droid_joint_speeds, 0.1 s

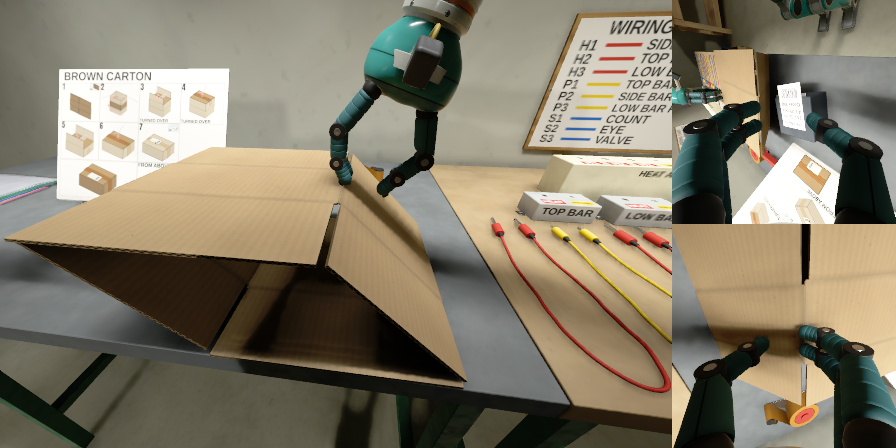R joints 90 42 -72 94 94 -71 -19, 473 4 148, 1 32 -95, 3 95 32, 32, tips 0 -25 145, 12 24 147, -12 24 147. L joints 27 85 -11 76 130 -96 -92, 395 442 198, -1 -72 -70, 1 70 -72, 50, tips 0 34 146, 12 -33 147, -12 -33 146. Torso joints 476. Base. Head 7 32. Camera 197 10 251, 84 10 -53, 11 -99 0

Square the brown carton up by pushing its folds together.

[0.20, 0.08, -0.19, 0.05, 0.13, 0.14, 0.03, 0.75, 0.000, 0.000, 0.000, 0.000, 0.000, 0.000, 0.000, -0.008, -0.010, -0.04, 0.05, 0.06, 0.04, 0.05, 0.02, 0.00, 0.61, 0.000, 0.000, 0.000, 0.000, 0.000, 0.000, 0.000, 0.000, 0.000, -0.011, 0.000, 0.000, 0.00, 0.00, 0.00]
